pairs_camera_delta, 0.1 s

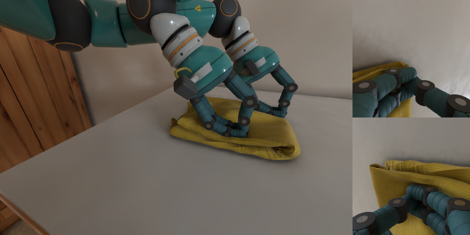R 111 18 246, 63 76 17, -69 44 57, 0, tips 0 -2 144, 12 3 145, -12 3 146. L 231 -17 316, 58 81 10, 70 -44 -57, 0, tips 0 2 144, 12 -2 146, -12 -2 146. Base. Head 24 26. Camera 948, 0 -90 -44

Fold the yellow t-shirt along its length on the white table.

R: position x=+1 y=+3 z=+1 rotation rx=+0.0 ry=+0.0 rz=-0.1 thumb thumb_x=+0 thumb_y=+11 thumb_z=-6 index index_x=+0 index_y=-9 index_z=-4 middle middle_x=+0 middle_y=-9 middle_z=-5 | L: position x=+0 y=+4 z=+2 thumb thumb_x=+0 thumb_y=-11 thumb_z=-6 index index_x=+0 index_y=+9 index_z=-4 middle middle_x=+0 middle_y=+9 middle_z=-4 | base forward=+0 left=+0 turn_left=+0.0
